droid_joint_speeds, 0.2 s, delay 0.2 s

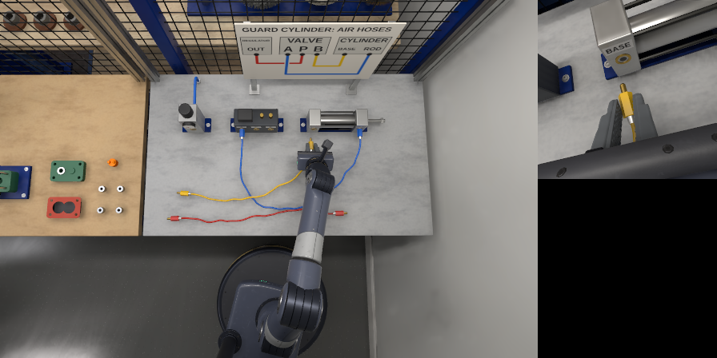R joints 0 34 73 16 34 -22, 694 38 60, 64 16 -75, 22 -97 -1, 16. Torso joints 331. Base. Camera 412 117 1125, 13 3 -99, 24 -97 0

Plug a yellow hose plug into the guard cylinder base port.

[0.00, 0.01, -0.01, 0.00, 0.01, 0.01, 1.00, 0.000, 0.000, 0.000, 0.00]
